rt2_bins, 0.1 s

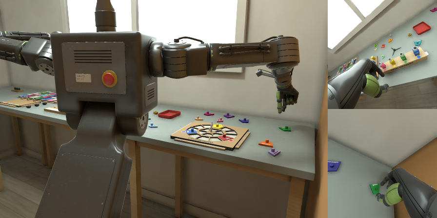R 520 -611 104, 1 1 -100, 85 -52 0, 13, tips 15 27 125, 15 67 125, 6 43 74, -10 40 66, -22 40 59. L 349 339 220, 0 0 -100, -100 1 0, 13, tips 15 -27 124, 15 -66 126, 6 -43 74, -10 -40 66, -21 -39 59. Base. Camera -689 -382 372, 94 26 -23, 27 -96 0

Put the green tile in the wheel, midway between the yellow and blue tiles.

0 131 121 118 129 129 120 220 128 128 128 128 128 128 128 128 128 128 128 128 128 128 128 128 128 128 128 128 128 222 128 128 128 128 128 128 128 128 128 128 128 128 128 128 128 128 128 128
